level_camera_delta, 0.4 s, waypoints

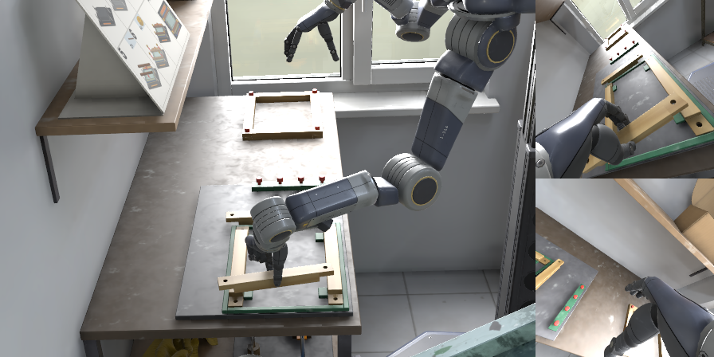R 80 711 1859, 0 100 0, -99 0 12, 96, tips 15 -12 123, 21 106 124, 4 106 125, -13 107 122, -28 104 102. L -29 965 1293, 0 100 0, 15 0 -99, 24, tips 15 -26 124, 23 -66 126, 6 -66 126, -10 -42 56, -22 -42 51. Base. Camera 1049, -2 50 87, 100 5 0

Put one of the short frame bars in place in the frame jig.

R500500500 L518524488500519499485t502478493i499512496m500511495r500500500l501501500 B500500500
